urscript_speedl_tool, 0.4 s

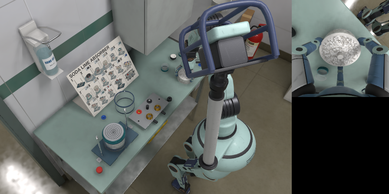R 269 1246 1107, 1 100 0, -49 0 -87, 99, tips 0 -57 147, 49 28 147, -51 29 147. Base. Camera 1283, 0 80 60, 100 0 0

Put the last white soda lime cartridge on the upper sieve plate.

speedl(in_tool([-0.002, 0.001, -0.019, 0.00, 0.00, 0.00]), a=5)
rq_move(108)
set_thumb([0.000, 0.038, -0.010])
set_index([-0.045, -0.024, -0.020])
set_middle([0.045, -0.025, -0.016])
set_base([0.000, 0.000, 0.000])
